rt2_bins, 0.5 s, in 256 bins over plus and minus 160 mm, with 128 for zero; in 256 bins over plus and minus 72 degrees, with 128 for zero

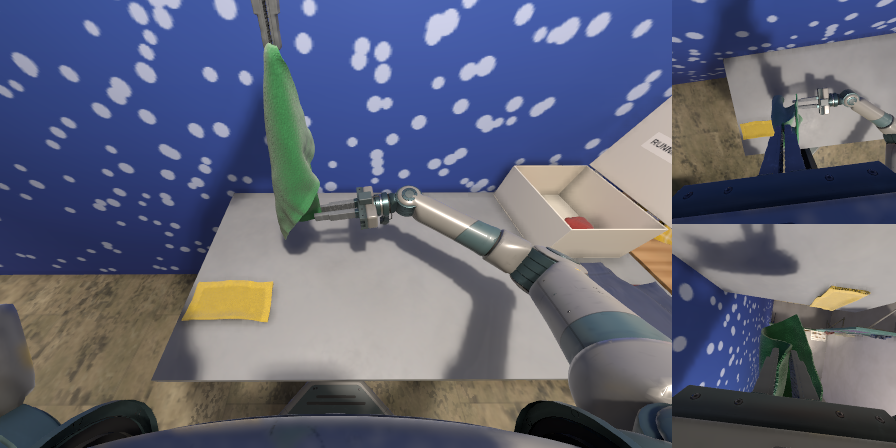R 597 51 210, -2 99 -17, -100 -2 0, 20. L 611 107 611, 0 0 -100, 2 -100 0, 4. Base. Head 0 49. Camera 135 0 691, 66 0 -75, 0 -100 0

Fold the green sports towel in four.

0 128 128 128 128 128 128 234 128 128 128 128 128 128 255 128 128 128 128 128
